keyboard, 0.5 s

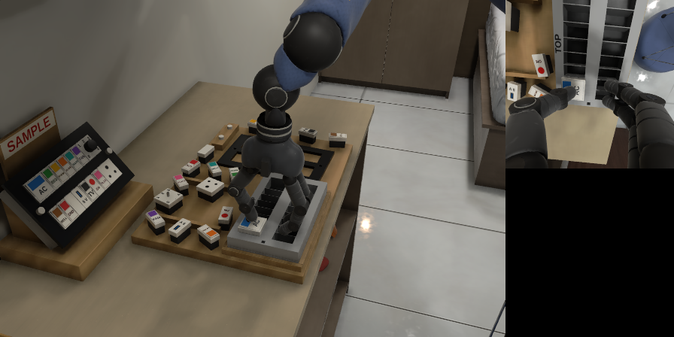R 26 604 778, -3 100 1, 95 3 -31, 47, tips 0 -35 174, 15 34 178, -15 34 178. Base. Camera 697, -1 54 84, 100 1 0

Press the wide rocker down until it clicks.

> a1 r2 thumb 0 0 2
